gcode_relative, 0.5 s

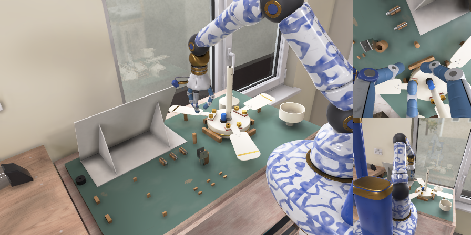R 540 117 218, 6 -1 -100, 57 -82 4, 33, tips 0 -24 147, 21 12 146, -21 12 146. Base. Camera -175 692 733, 72 -47 -52, -58 -81 -8

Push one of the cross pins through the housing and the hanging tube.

G91 G1 X0.1 Y0.2 Z-0.5 A0.0 B0.0 C0.0 S113.3
M100 (thumb) 0.0 -46.9 2.8
M100 (index) 40.2 23.7 3.2
M100 (middle) -41.3 23.9 2.5
